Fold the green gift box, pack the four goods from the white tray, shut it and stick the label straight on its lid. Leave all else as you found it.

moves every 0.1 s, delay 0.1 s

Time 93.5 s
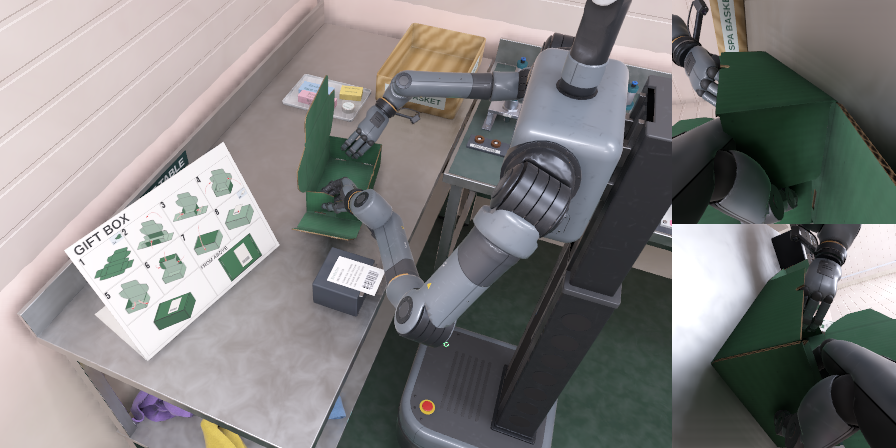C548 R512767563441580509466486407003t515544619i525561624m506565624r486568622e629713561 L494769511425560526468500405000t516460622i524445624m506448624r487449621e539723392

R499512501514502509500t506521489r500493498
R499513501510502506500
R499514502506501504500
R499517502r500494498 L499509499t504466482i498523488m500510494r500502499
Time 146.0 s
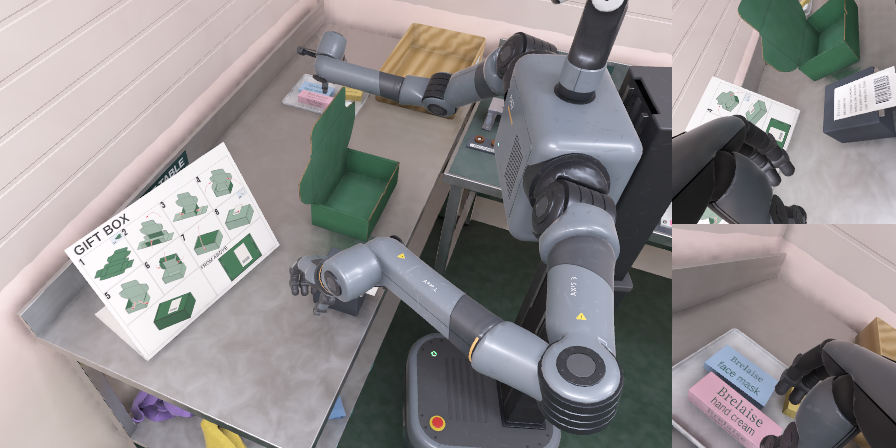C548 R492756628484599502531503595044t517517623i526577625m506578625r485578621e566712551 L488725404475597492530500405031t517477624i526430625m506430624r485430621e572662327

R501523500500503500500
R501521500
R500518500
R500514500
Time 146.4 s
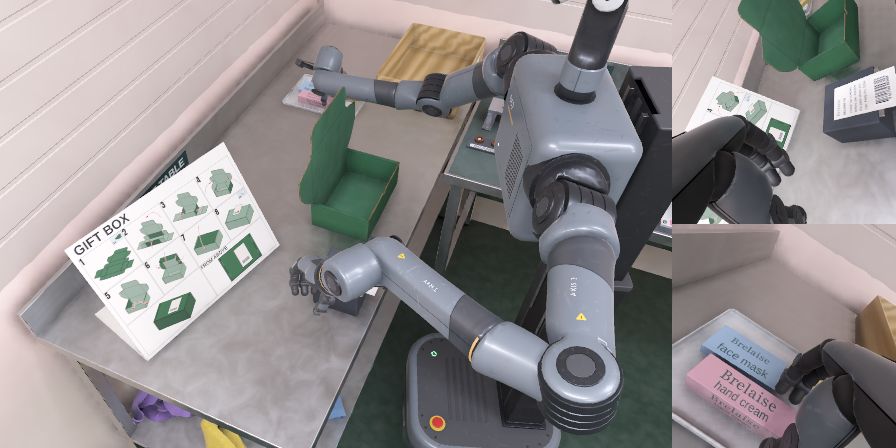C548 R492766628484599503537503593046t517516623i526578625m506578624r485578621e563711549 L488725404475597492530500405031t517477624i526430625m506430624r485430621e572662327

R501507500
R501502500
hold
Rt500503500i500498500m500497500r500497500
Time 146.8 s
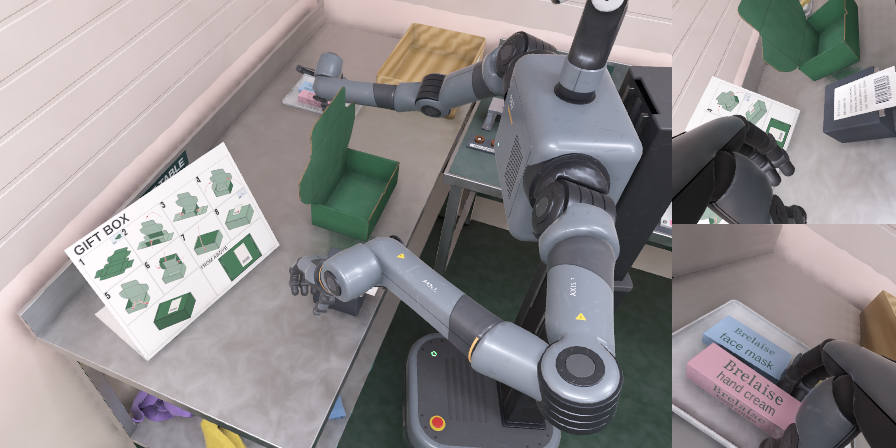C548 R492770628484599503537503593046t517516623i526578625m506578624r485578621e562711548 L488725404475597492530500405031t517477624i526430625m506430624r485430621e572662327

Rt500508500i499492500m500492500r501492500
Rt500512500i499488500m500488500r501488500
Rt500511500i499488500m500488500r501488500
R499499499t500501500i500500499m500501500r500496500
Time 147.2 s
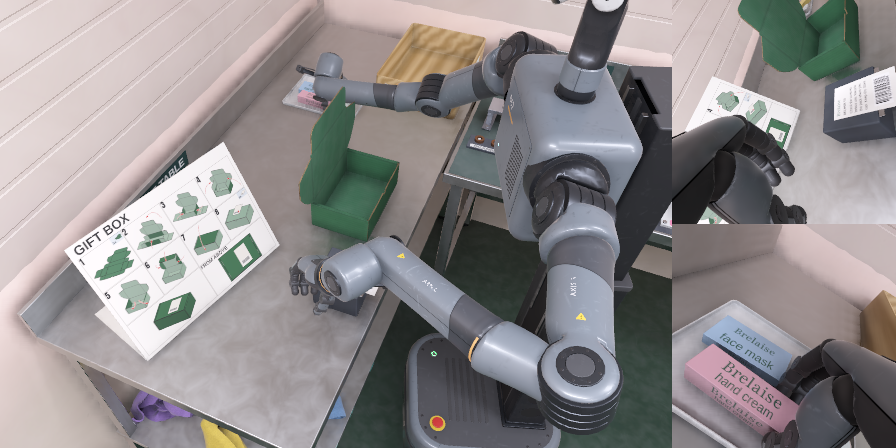C548 R492770628484599503537503593033t516522624i526571625m506570625r485569621e562711548 L488725404475597492530500405031t517477624i526430625m506430624r485430621e572662327

Rt501507498i500498499m500502499
Rt502514496i500496498m500500498
Rt502515496i499493498m500497498
R500498500t502514497i499490498m500494499r500499500
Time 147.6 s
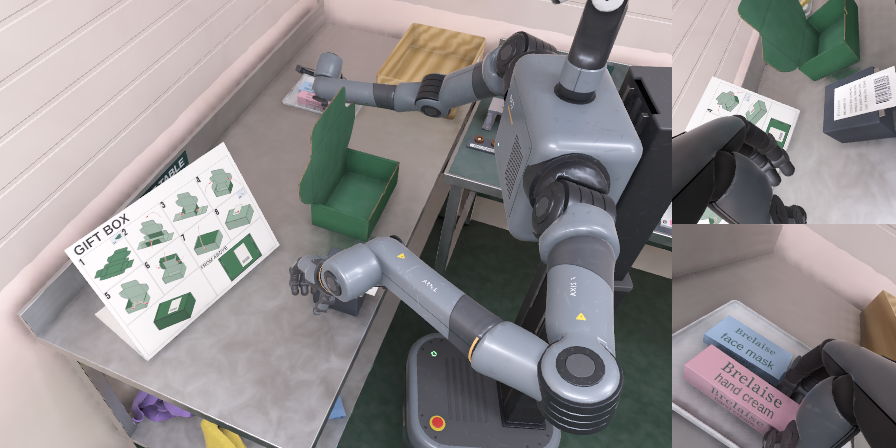C548 R492770627484599503537503593032t517524623i526572625m506572624r486567621e562711548 L488725404475597492530500405031t517477624i526430625m506430624r485430621e572662327

R500491500i499489498m500493499r500498500
R501483500
R501478501
R501476501
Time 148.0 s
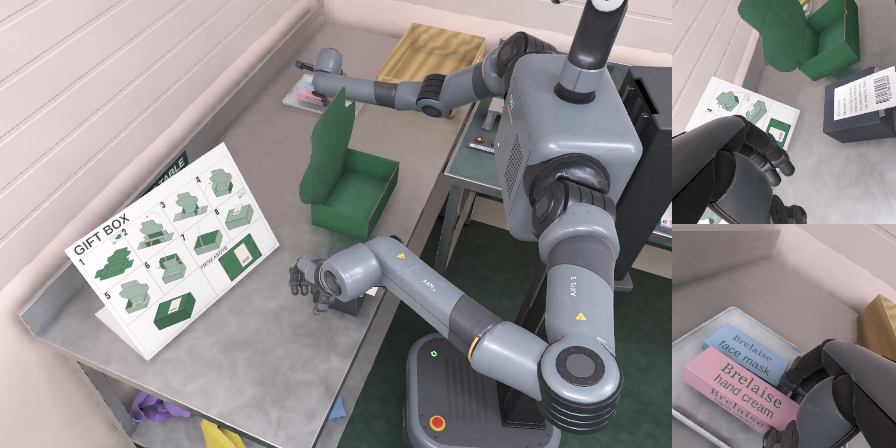C548 R492765627484599503537503593030t517524623i526571625m506570625r486565621e563711549 L488725404475597492530500405031t517477624i526430625m506430624r485430621e572662327

R500476500
R500479500
R500488500
R500496500
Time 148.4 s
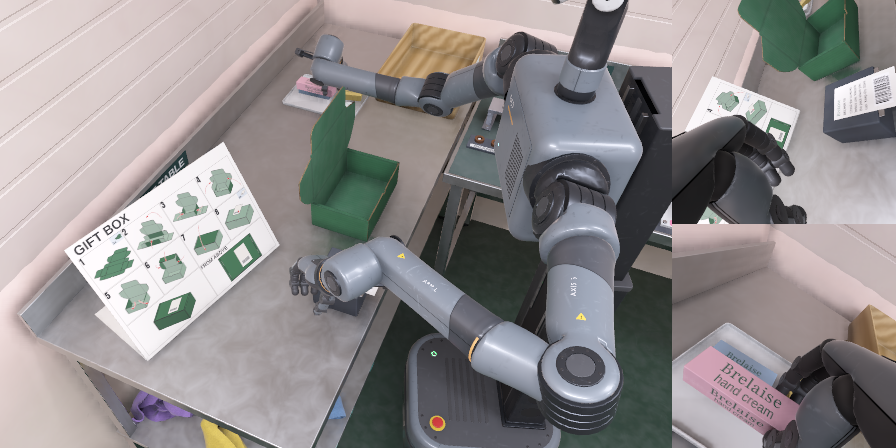C548 R492756628484599503537503593030t517524623i526571625m506570625r486565621e564711550 L488725404475597492530500405031t517477624i526430625m506430624r485430621e572662327

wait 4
R500499500
hold
R500499500
hold
hold
R512498494500495500500
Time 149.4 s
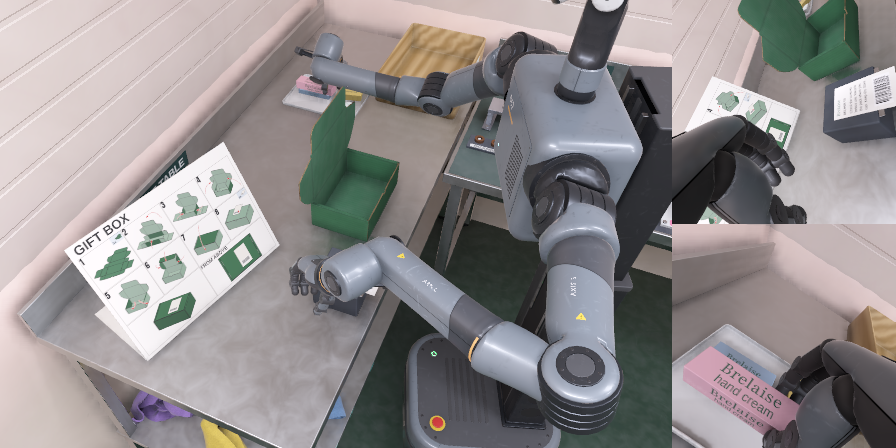C548 R492756628484599503537503593031t517524623i526571625m506570625r486565621e564711550 L488725404475597492530500405031t517477624i526430625m506430624r485430621e572662327

R524497488499489500500e540522501
R535498484499485500500e554525499
R540495482500482501500
R543495481500481500500
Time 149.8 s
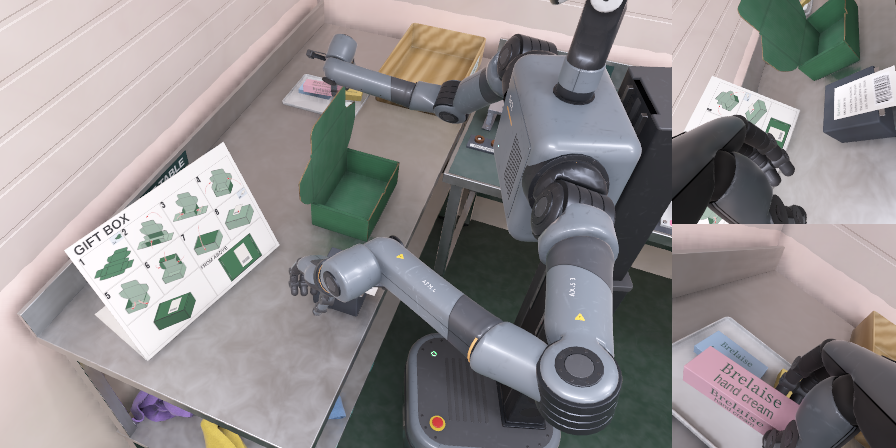C548 R501755623484599500524503597030t517524623i526571625m506570625r486565621e579719550 L488725404475597492530500405031t517477624i526430625m506430624r485430621e572662327

R542496480499481500500 L500500500
R541496480499481500500
R541496480499481500500
R541495481499481500500e555497490
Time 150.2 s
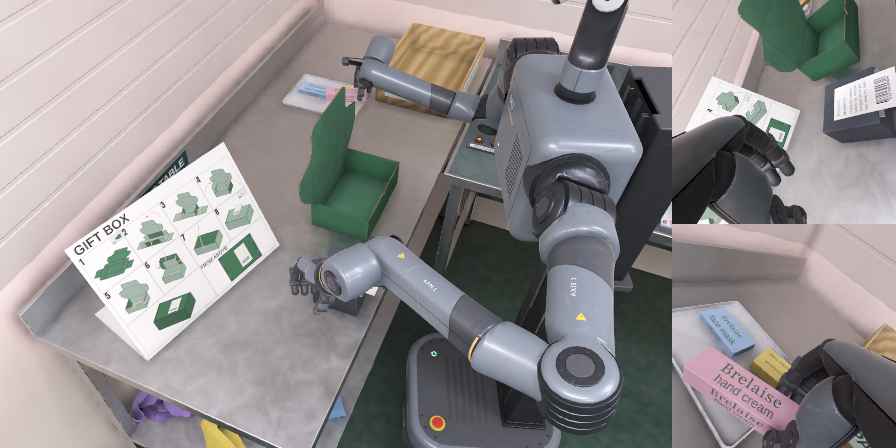C548 R519753615484599496495503600030t517523623i526571625m506570625r486565621e604725546 L488725405475597492530500405031t517477624i526430625m506430624r485430621e572662327

R542496481499481500500e555492489
R541496481499481500500
R539496480499481500500
R532495480499481500500 L500500499
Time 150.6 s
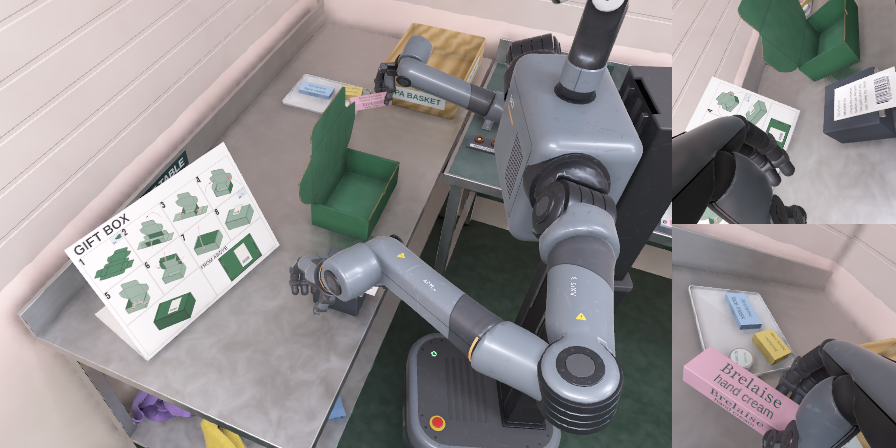C548 R537751606486599492467503594030t517523623i526571625m506570625r486565621e627722540 L488725405475597492530500405031t517477624i526430625m506430624r485430621e572662327

R524495480500481500500
R513495479500481500500
R503495479499481500500
R494495478499482500500
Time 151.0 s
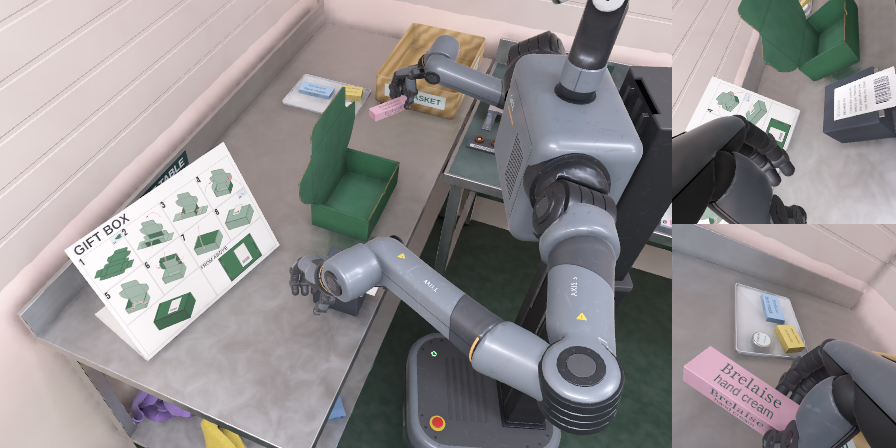C548 R548749597489599489442503581030t517523623i526571625m506570625r486565621e643716535 L488725404475597492530500405031t517477624i526430625m506430624r485430621e572662327

R488495477499482500500
R484495474499481500500
R484496470499482500500
R483496465500487500500 L500500500
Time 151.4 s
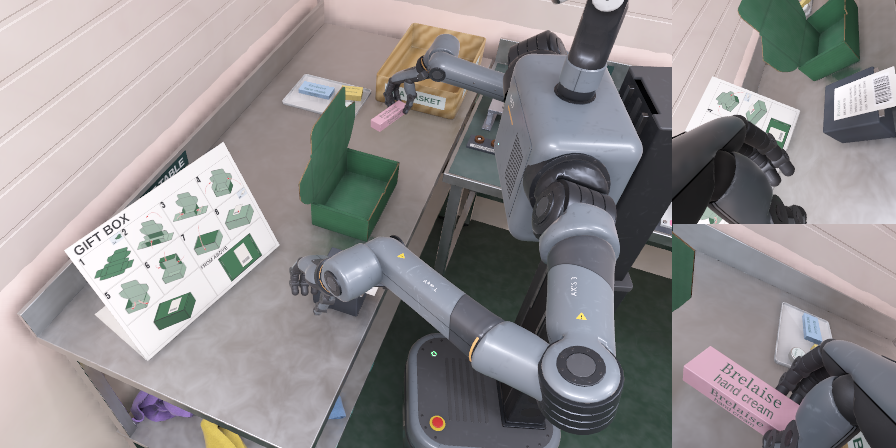C548 R543746586493599486421504562030t517523623i526571625m506570625r486565621e646712538 L488725404475597492530500405031t517477624i526430625m506430624r485430621e572662327

R481497460500492500500
R479498456500495501500 L500500500
R478499452499495501500
R478499450499495500500
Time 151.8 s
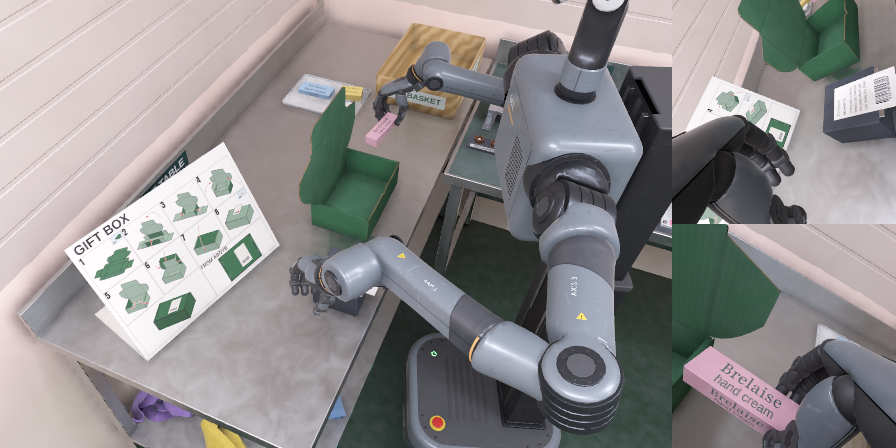C548 R535745569495599485413503549030t517523623i526571625m506570625r486565621e644713539 L488725404475597492530500405031t517477624i526430625m506430624r485430621e572662327

R478499450499494500500e485509503
R478498450500494500500e482509504
R478498450500494500500
R477499450499494500500
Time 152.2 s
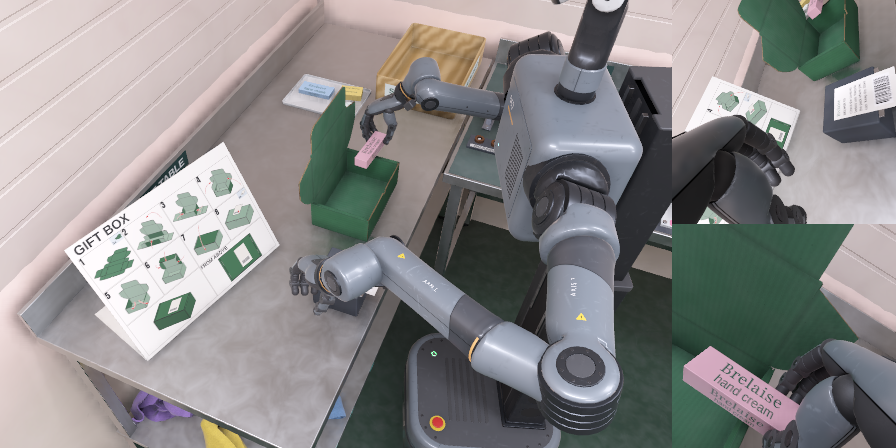C548 R526745548497599485409503542030t517523623i526571625m506570625r486565621e637718539 L488725405475597492530500405031t517477624i526430625m506430624r485430621e572662327

R478499451499495500500
R481499457500496500500
R485499466500496500500
R491499480
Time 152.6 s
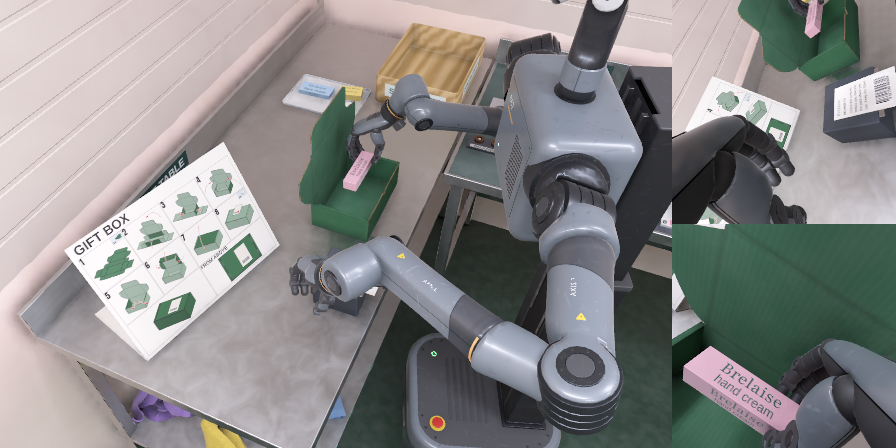C548 R517745527498599485406504535030t517523623i526571625m506570625r486565621e626723539 L488725404475597492530500405031t517477624i526430625m506430624r485430621e572662327

hold
hold
R501500501
hold
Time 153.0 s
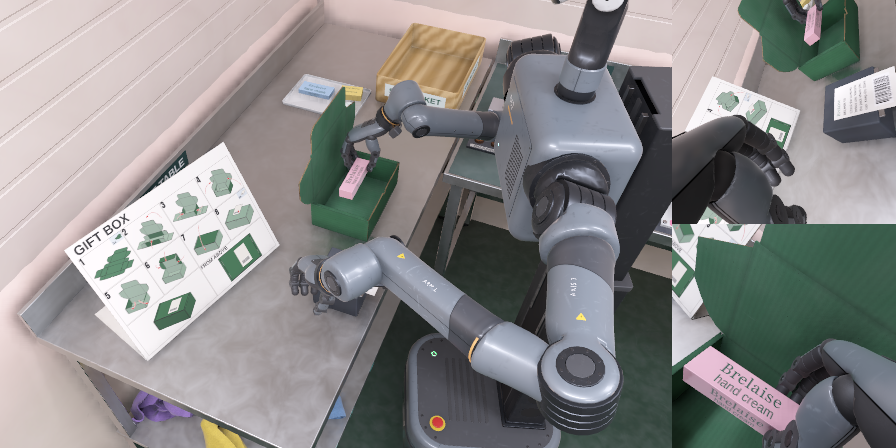C548 R514744522498599484406504533030t517523623i526571625m506570625r486565621e622725539 L488725404475597492530500405031t517477624i526430625m506430624r485430621e572662327

hold
R499511497
R498523495500502500500
R498530497
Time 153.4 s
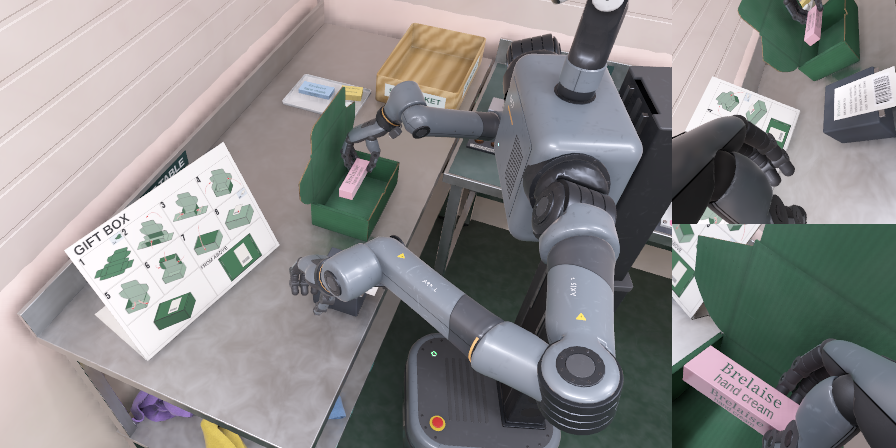C548 R514746521498599484406504533030t517523623i526571625m506570625r486565621e623725538 L488725404475597492530500405031t517477624i526430625m506430624r485430621e572662327

R499532499
R501532500
R501529500
R500523500
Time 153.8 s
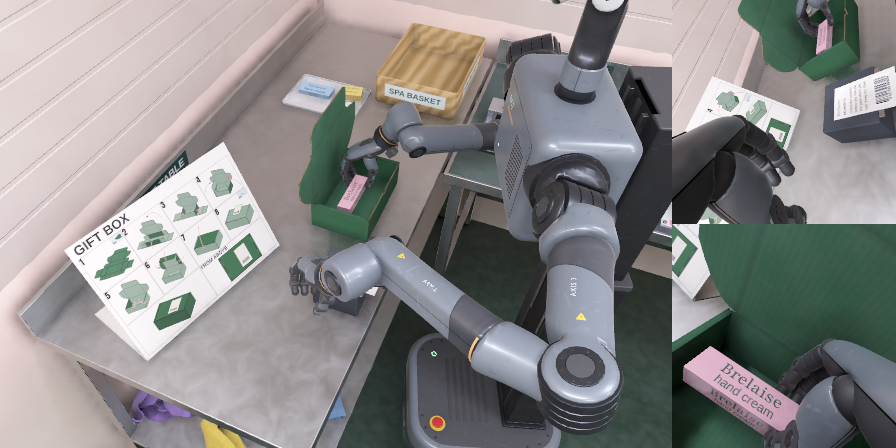C548 R514760521498599484406504535030t517523623i526571625m506570625r486565621e625726535 L488725405475597492530500405031t517477624i526430625m506430624r485430621e572662327

R501517500
R501514499
R500513500t501510498i500493499m500496499
R500507500t500504500i500498500m500499500
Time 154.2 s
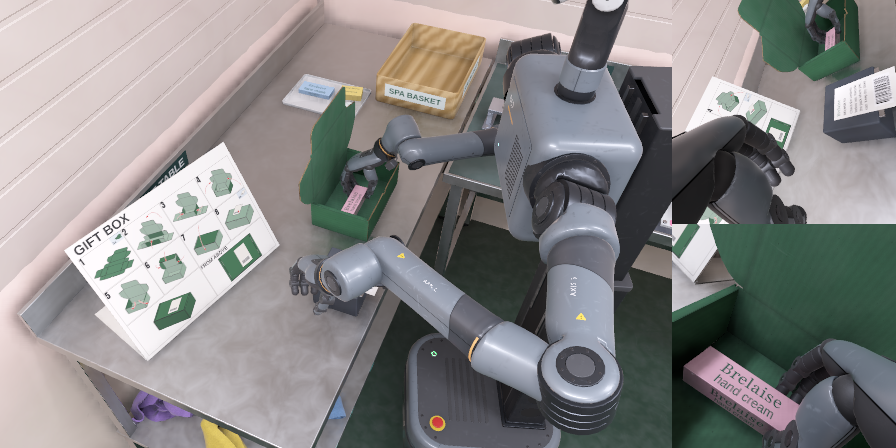C548 R514768521498599484406504535030t517523623i526571625m506570625r486565621e627726533 L488725405475597492530500405031t517477624i526430625m506430624r485430621e572662327

Rt500499500i500501500m500501500r500501500
Rt500499500i500501500r500502500
Rt500499500i500502500m500502500r500503500
R500500501t500498500i500502500m500503500r500503500
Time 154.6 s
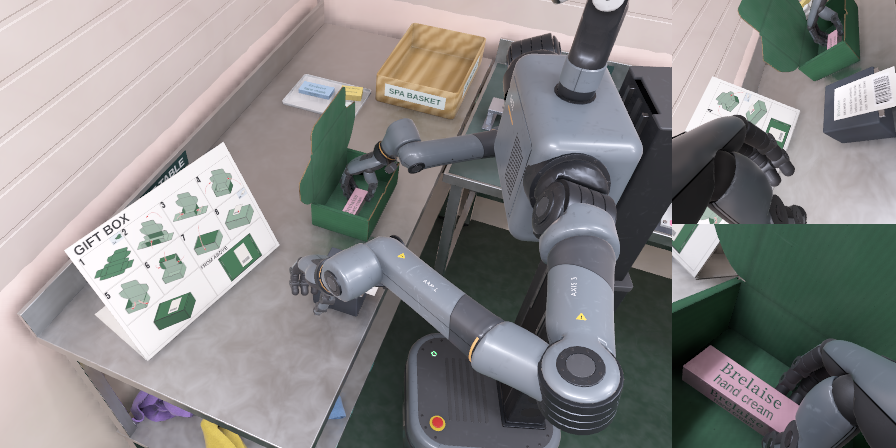C548 R514770521498599484406504535034t516521624i526572625m506571625r486566621e627726533 L488725404475597492530500405031t517477624i526430625m506430624r485430621e572662327

Rt500495500i501506500m500506500r499507500
Ri500505500r499510500
R500500500i500503500
hold
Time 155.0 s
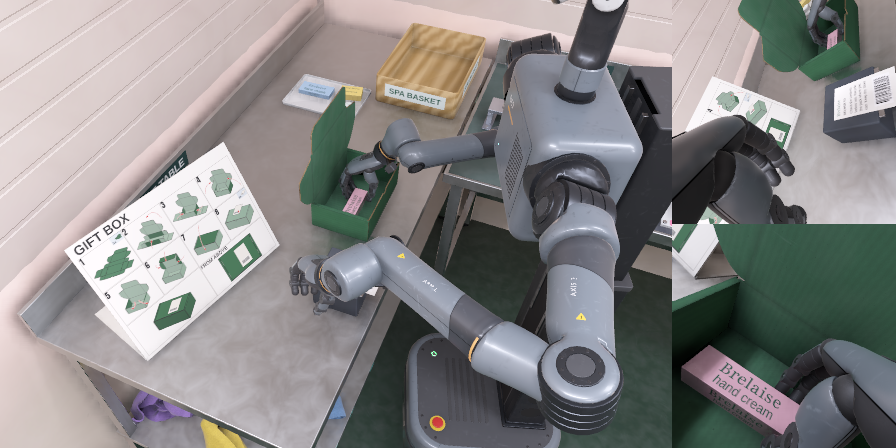C548 R514770521498599484406504535043t516517624i526577625m506577625r485573621e627726533 L488725405475597492530500405031t517477624i526430625m506430624r485430621e572662327

Rt501499500
hold
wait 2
R500485500
R500469500e497498508
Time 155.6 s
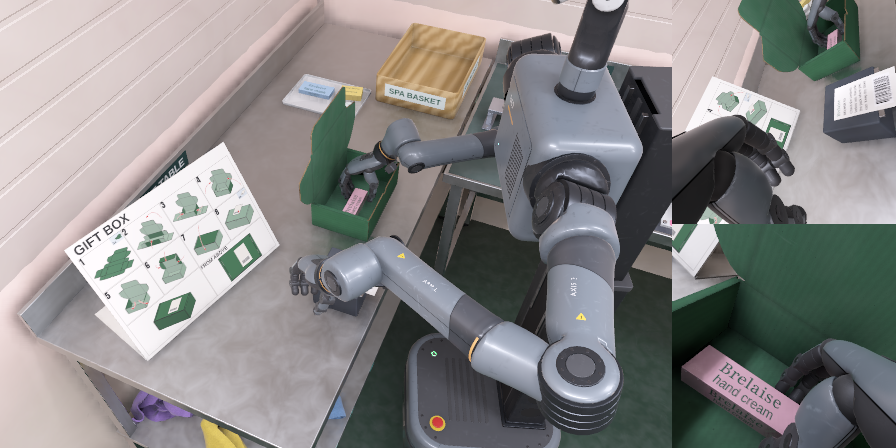C548 R514770521498599484406504535045t517516624i526578625m506578625r485578621e627726533 L488725404475597492530500405031t517477624i526430625m506430624r485430621e572662327

R500457500e494498511
R502453502500501500500
R509462513501505500500
R518477525501510500500
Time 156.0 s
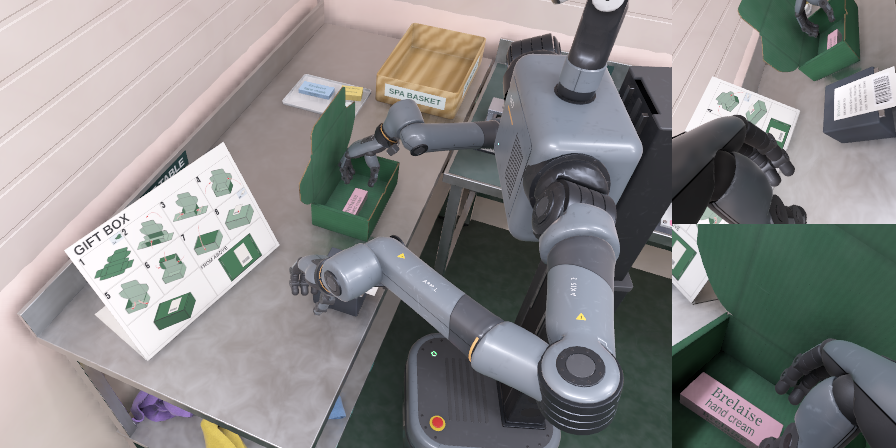C548 R514754521498599484407503536045t517516624i526578625m506578625r485578621e625725536 L488725405475597492530500405031t517477624i526430625m506430624r485430621e572662327

R525491535501515500500
R528498541501517500500t500497500i500502500m500503500r500503500
R525500545501518500500t500492500i501508500m500508500r499508500
R518498547501518501500t500489500i501511500m500511500r499511500
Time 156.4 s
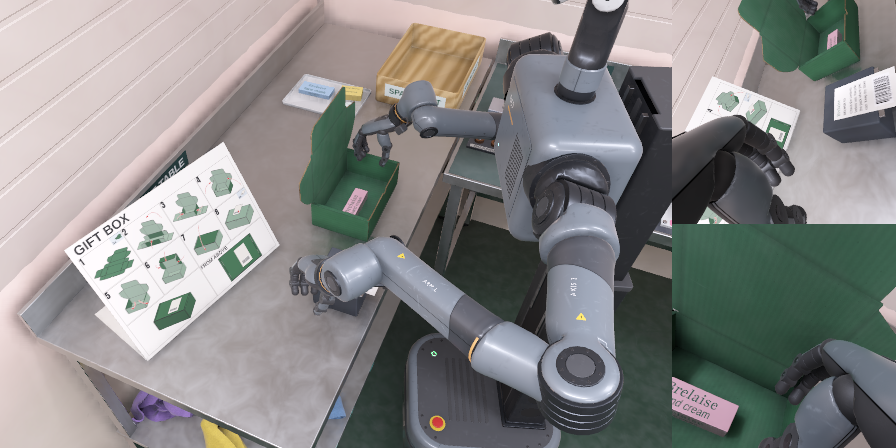C548 R524748535494599486416503553046t517515624i526578625m506578625r485578621e635722534 L488725404475597492530500405031t517477624i526430625m506430624r485430621e572662327

R510495549502517500500
R503492551502517500500e492503505
R499490551502517500500e485505509
R498489552502517500500e480506511 L500500500
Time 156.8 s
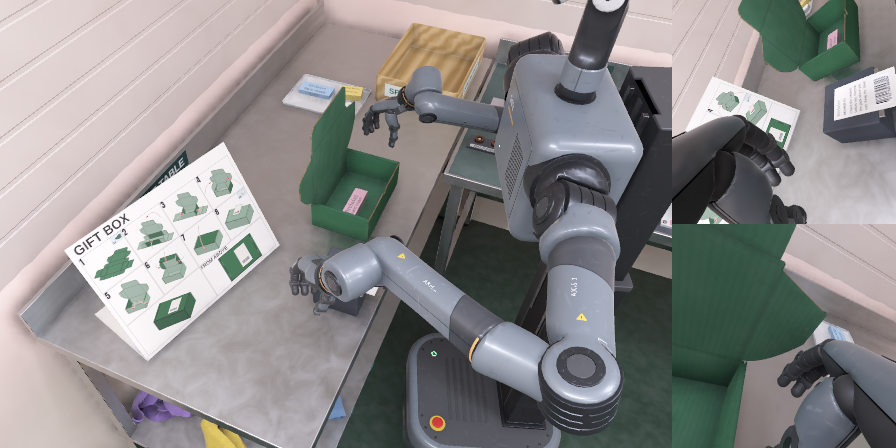C548 R529745556490599490432501574067t517505624i527589625m506589625r484589621e637721532 L488725404475597492530500405031t517477624i526430625m506430624r485430621e572662327

R497489552502517500500e477506512
R496489552502517500500e475504514
R493490551502517500500e472503517
R490491550502517500500e469502518
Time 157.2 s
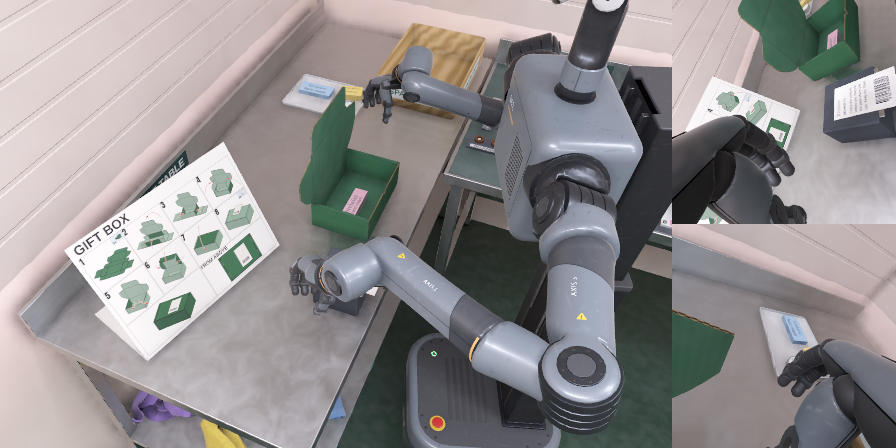C548 R528741579488599494453500588068t517505624i527589625m506589625r484589621e628724537 L488725404475597492530500405031t517477624i526430625m506430624r485430621e572662327

R484493549502515500500e466500519
R479495547502513501500e463497521
R474497545502512501500
R471498544502511500500
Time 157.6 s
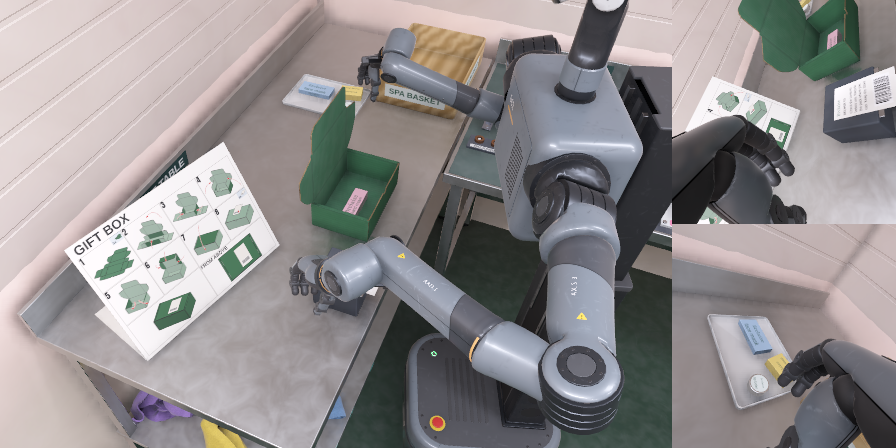C548 R521738601487599498474498597068t517505624i527589625m506589625r484589621e613724546 L488725404475597492530500405031t517477624i526430625m506430624r485430621e572662327

R469498543502511500500
R468499543502512500500
R467499543502512500500
R467499543502511501500
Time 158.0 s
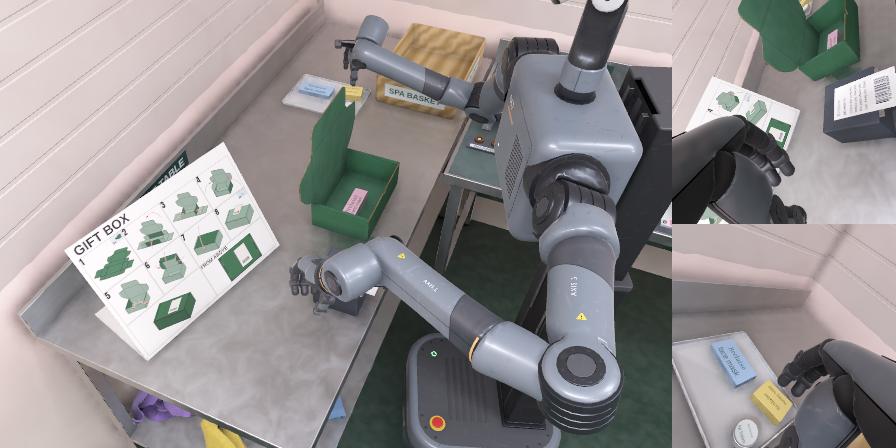C548 R509737620487599502492497600068t517505624i527589625m506589625r484589621e593719554 L488725404475597492530500405031t517477624i526430625m506430624r485430621e572662327

R467499543502511501500
R469499542502511500500
R473498537502510500500
R478498530502508500500 L500500500
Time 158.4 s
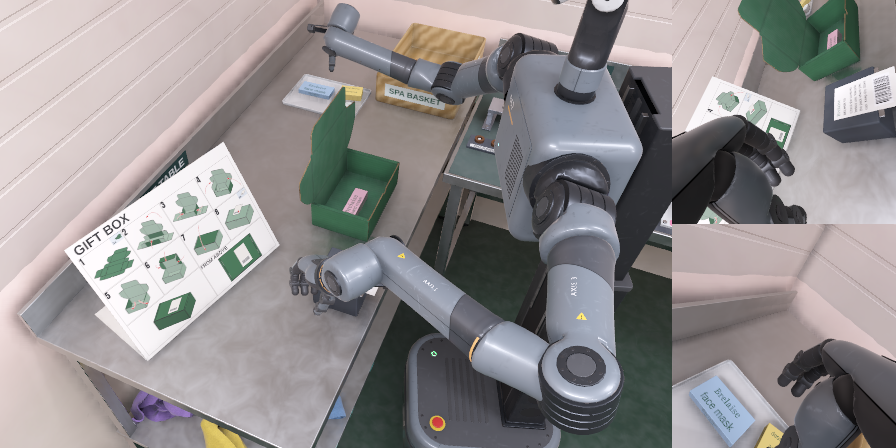C548 R495737639487599505509497600068t517505624i527589625m506589625r484589621e571707559 L488725404475597492530500405031t517477624i526430625m506430624r485430621e572662327

R488498517502504501500
hold
R501500501501500500500
hold
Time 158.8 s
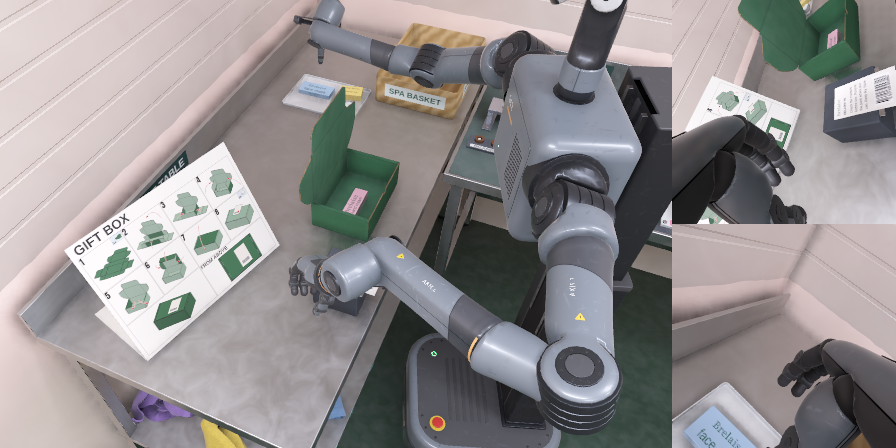C548 R489737647487599507517496598068t517505624i527589625m506589625r484589621e559697559 L488725404475597492530500405031t517477624i526430625m506430624r485430621e572662327

R499500500
L499501500
R499505499e502505501 L500505500e500505500
R500512499e502513501 L501512499e500512500
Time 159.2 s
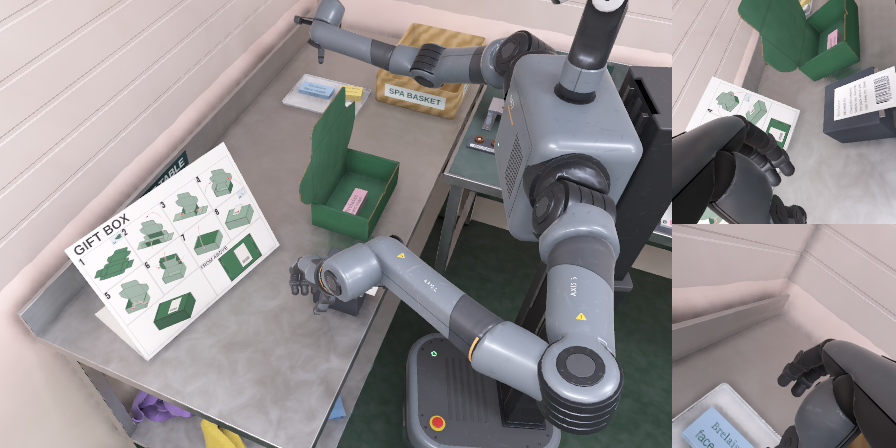C548 R489737647487599507517495598068t517505624i527589625m506589625r484589621e559697559 L488725405475597492530500405031t517477624i526430625m506430624r485430621e572662327

R500520500e501520500 L501520500e500519500
R499525500e500523500 L500525500e500524500
R499528500e500524499 L499527500e500526500
R500526500e500524499 L499526500e500525500
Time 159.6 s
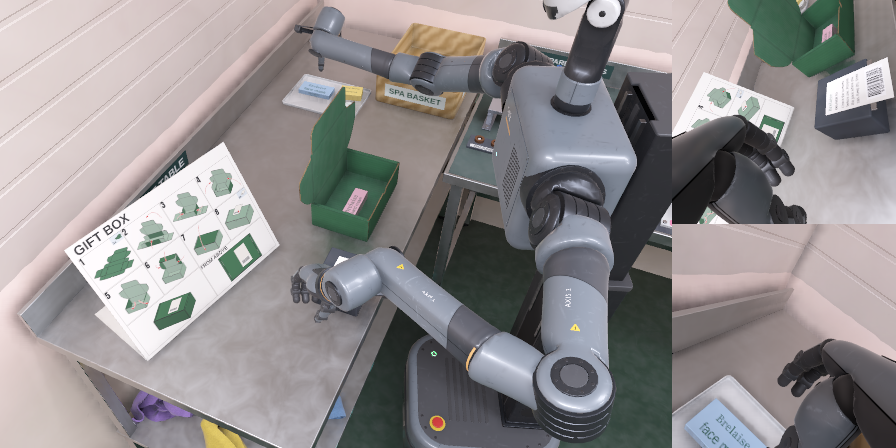C548 R489745647487599507517495598068t517505624i527589625m506589625r484589621e560704560 L489734404475597492530500405031t517477624i526430625m506430624r485430621e572670327

R500521500e500523500 L500522500e500522500
R501514500e501521501 L501515500e501517500
R501506500
hold
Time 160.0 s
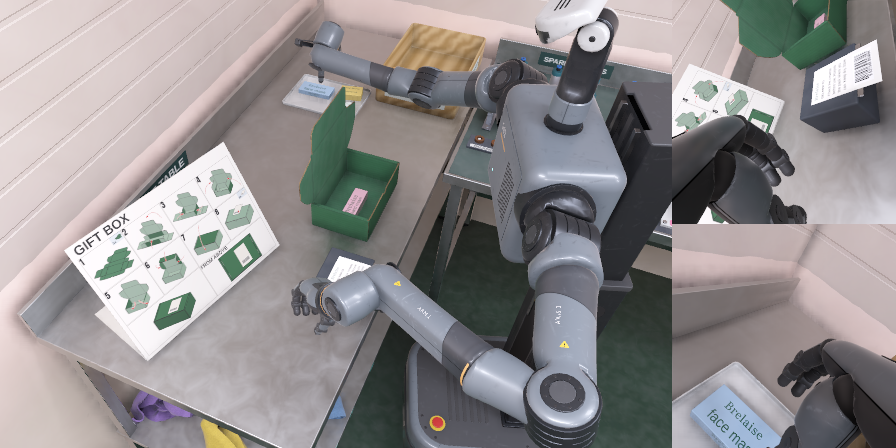C548 R488754647487599507517495598068t517505624i527589625m506589625r484589621e560714560 L488743404475597492530500405031t517477624i526430625m506430624r485430621e572679327

hold
R501501500
L500501500
R500502500i500499500
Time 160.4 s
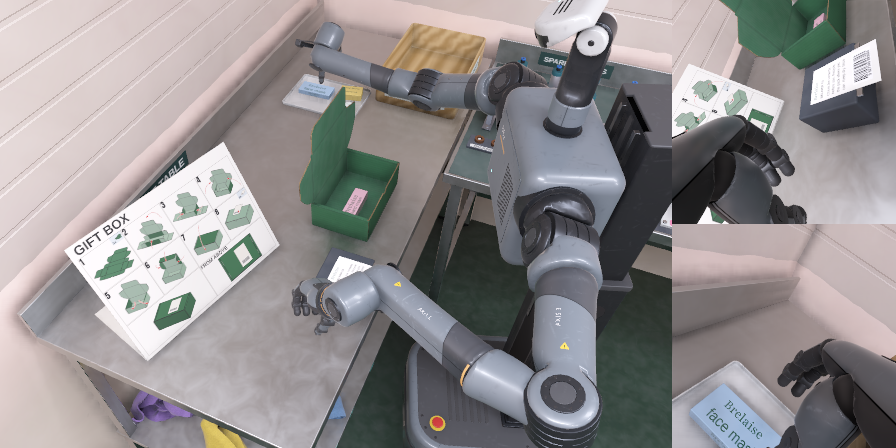C548 R489755647487599507517495598068t517505624i527589625m506589625r484589621e560714560 L488743404475597492530500405031t517477624i526430625m506430624r485430621e572680327

R497512499
R495523497
R495528497t500501500
R496527498
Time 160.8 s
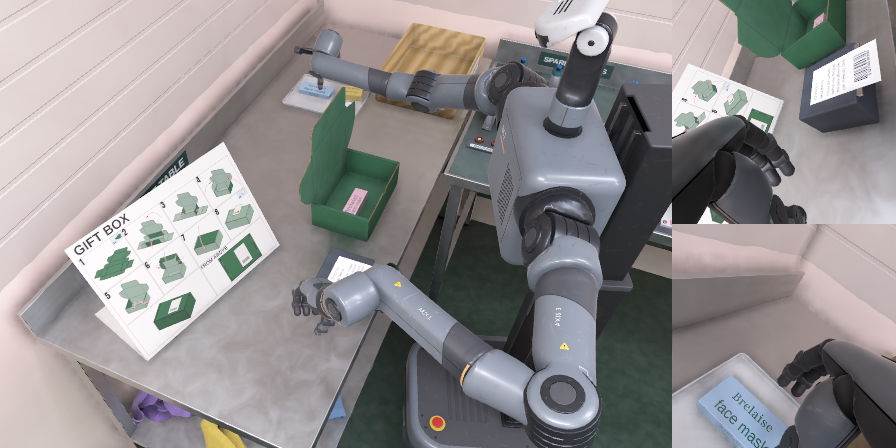C548 R487761646487599507517495598068t517504624i527588625m506589625r484589621e558715558 L488743404475597492530500405031t517477624i526430625m506430624r485430621e572680327

R498526499
R499522500
R500512500
L500500500
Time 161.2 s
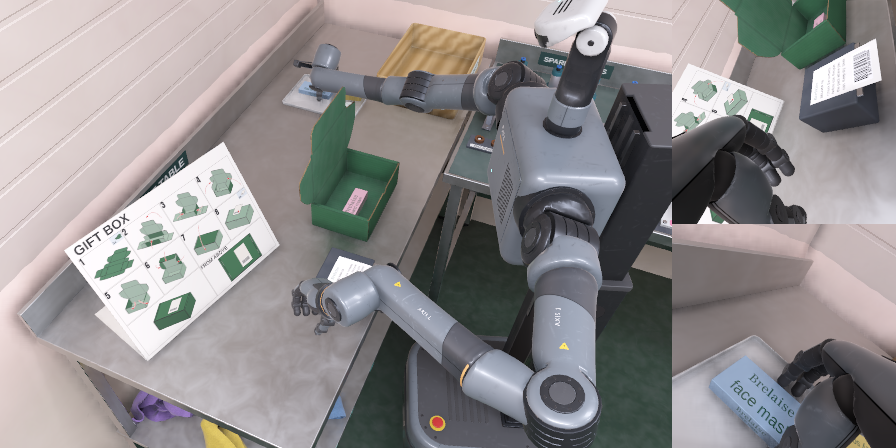C548 R486772646487599507517495599067t517505624i527588625m506589625r484589621e554713556 L488743405475597492530500405031t517477624i526430625m506430624r485430621e572680327

R501500500
Rt500503500i500498500m500497500r500497500
Rt500509500i499492500m500492500r501492500
Rt500512500i499489500m500488500r501488500
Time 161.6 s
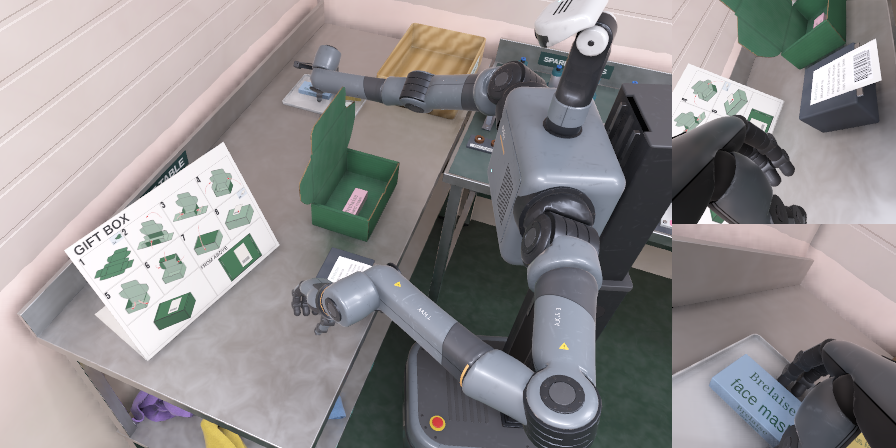C548 R486772646487599507517495599065t517506624i527587625m506588625r484588621e553713556 L488743405475597492530500405031t517477624i526430625m506430624r485430621e572680327

Rt500512500i499489500m500488500r501488500
Rt500499500i500499500m500495500r500495500
Rt501503500i500498500m500503500
Rt501509499i500496499m500503499
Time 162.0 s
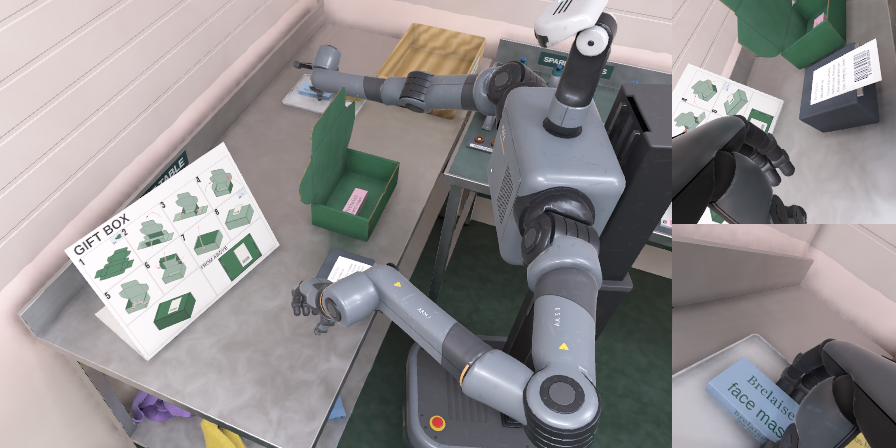C548 R486772646487599507517495598051t517512624i527581625m506577625r485576621e553713556 L488743405475597492530500405031t517477624i526430625m506430624r485430621e572680327

Rt501513499i500494499m500500499
R500498500i500493499
R500487500t501512498i499489499m500496499r500497500
R500475500m500495499r500496500
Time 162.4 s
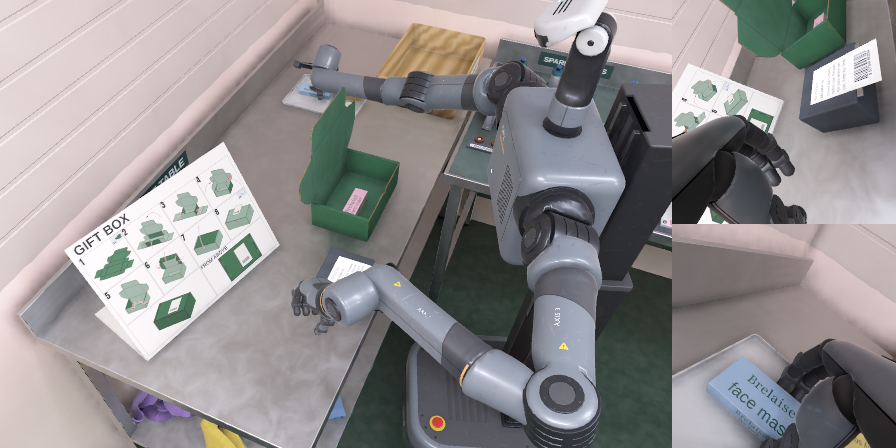C548 R486771646487599507517495598049t516515624i527582625m506579624r485577621e554713556 L488743405475597492530500405031t517477624i526430625m506430624r485430621e572680327

R500468500t502512499i499488499
R500470500t502513499i499489499
R499481500i499490499m500497500
R500494500
